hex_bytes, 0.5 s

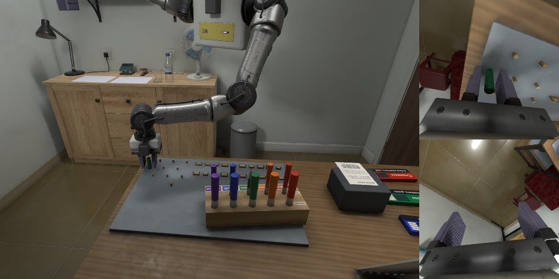R -532 -26 1027, 0 100 0, 71 0 -71, 94. L -215 463 705, 0 100 0, 100 0 4, 28. Camera 1279, 0 47 88, 100 0 0

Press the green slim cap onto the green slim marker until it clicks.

8008008008008008000007FC8047FC800800800E9A
